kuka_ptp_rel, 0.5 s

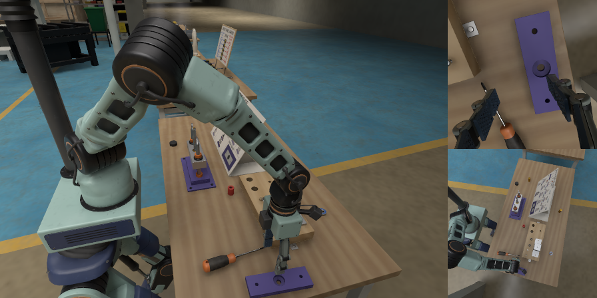R joints 56 44 38 110 -40 41 7, 443 -209 84, -1 1 -100, -4 -100 -1, 74. Torso joints 358. Base. Camera 194 -592 699, 22 82 -53, 96 -26 0

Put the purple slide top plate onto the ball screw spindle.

PTP_REL {A1 0.14, A2 4.23, A3 -2.61, A4 -5.00, A5 -0.34, A6 0.27, A7 -1.49}
